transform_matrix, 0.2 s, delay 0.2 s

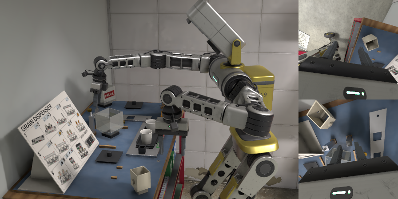R 654 -270 935, 16 -4 -99, -26 -97 0, 38. L 344 370 977, 0 0 -100, 96 -27 0, 66. Base. Camera 484 1582 1628, -5 -94 -35, -100 6 -3
right matrix: 0.952 -0.259 0.162 0.654 -0.255 -0.966 -0.043 -0.270 0.167 -0.001 -0.986 0.935; gripper: 0.038
left matrix: 0.265 0.964 -0.001 0.344 0.964 -0.265 0.004 0.370 0.003 -0.002 -1.000 0.977; gripper: 0.066
base: 0.000 0.000 0.000

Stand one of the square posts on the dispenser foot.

right matrix: 0.951 -0.258 0.168 0.658 -0.254 -0.966 -0.044 -0.272 0.174 -0.001 -0.985 0.925
left matrix: 0.265 0.964 0.000 0.344 0.964 -0.265 0.004 0.370 0.004 -0.001 -1.000 0.977
